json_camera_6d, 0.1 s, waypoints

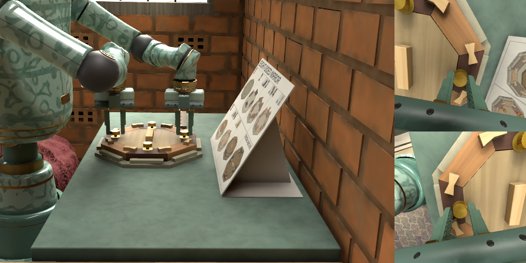R -240 -5 1370, -2 96 29, 98 -4 18, 31. L -38 -3 1377, -2 96 30, 100 2 -1, 24. Base. Camera 1284, 2 -96 -29
{"right": {"position": [-0.240, -0.005, 1.370], "rotation": [-0.180, -0.289, 0.940, 0.984, -0.035, 0.177], "gripper": 0.031}, "left": {"position": [-0.038, -0.003, 1.377], "rotation": [0.019, -0.295, 0.955, 1.000, 0.023, -0.013], "gripper": 0.024}, "base": [0.000, 0.000, 0.000]}

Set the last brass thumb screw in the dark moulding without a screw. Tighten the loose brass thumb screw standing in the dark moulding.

{"right": {"position": [-0.241, -0.005, 1.370], "rotation": [-0.178, -0.289, 0.941, 0.984, -0.034, 0.176], "gripper": 0.031}, "left": {"position": [-0.038, -0.003, 1.377], "rotation": [0.005, -0.296, 0.955, 1.000, 0.021, 0.001], "gripper": 0.000}, "base": [0.000, 0.000, 0.000]}
